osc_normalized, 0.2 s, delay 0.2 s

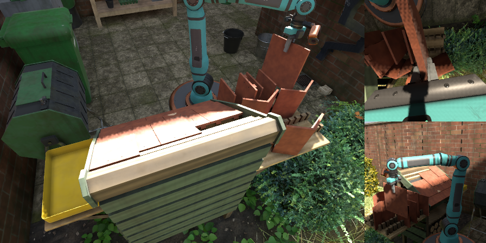R -8 460 1023, 10 2 -99, -84 53 -8, 11. Base. Camera 1204 502 1630, -57 -34 -75, -51 86 0

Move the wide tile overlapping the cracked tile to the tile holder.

[-0.134, 0.095, -0.180, -0.078, -0.077, -0.102, 1.00, 0.000, 0.000, 0.000]
